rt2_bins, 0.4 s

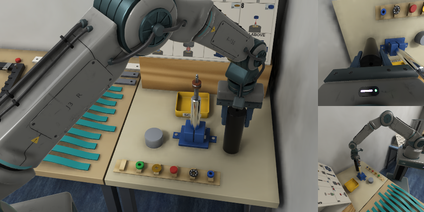R 320 -567 119, 0 0 -100, 41 91 0, 50. Base. Camera -243 -248 762, 72 -14 -68, -24 -97 -5

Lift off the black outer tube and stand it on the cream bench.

0 186 101 131 128 128 128 163 128 128 128
